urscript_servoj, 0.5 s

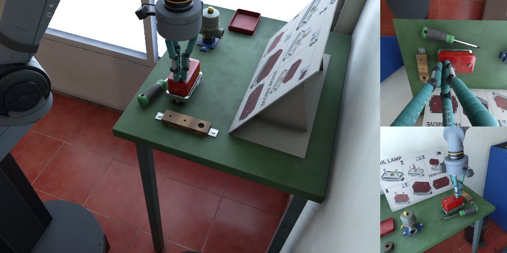R joints -24 -35 28 103 -15 58 0, 394 372 88, 0 0 -100, -68 73 0, 8. Torso joints 744. Camera 660 -262 706, -22 60 -77, 93 36 1
servoj([-0.4149, -0.6047, 0.4846, 1.8008, -0.2700, 1.0060, -0.0002])
rq_move(240)
set_torso([0.744])

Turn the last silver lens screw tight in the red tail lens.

servoj([-0.5286, -0.4463, 0.4632, 1.8393, -0.2637, 0.9927, 1.1443])
rq_move(255)
